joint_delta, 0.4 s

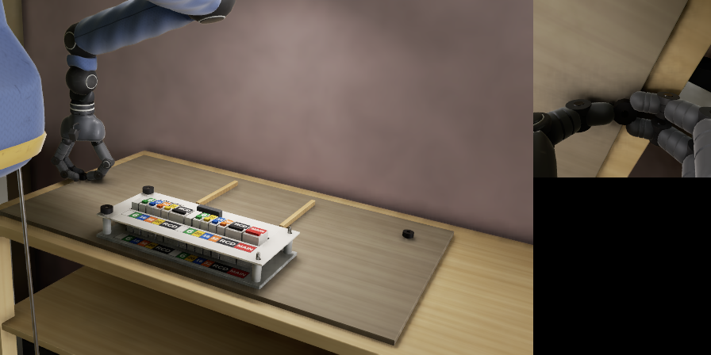R joints 81 -1 -109 76 -70 -4 62, 729 196 14, 0 0 -100, -27 96 0, 13, tips 0 -19 158, 15 17 160, -15 15 159. Torso joints 870. Base. Camera -533 -772 598, 89 32 -33, 37 -93 8

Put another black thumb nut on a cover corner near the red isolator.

R503502503504496501502487t500508496i500492497m500493497 B500500500
